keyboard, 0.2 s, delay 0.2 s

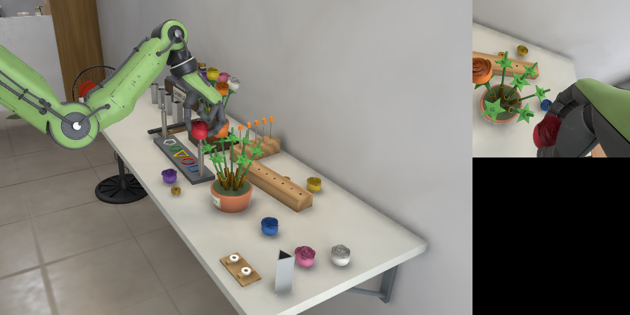R -80 388 929, -20 98 -10, 98 20 -2, 35, tips 15 22 124, 24 72 125, 5 71 125, -10 42 56. Base. Camera 1492, 1 45 89, 100 -2 0

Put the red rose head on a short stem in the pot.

> d1 x14 B 46 -1 -2.1
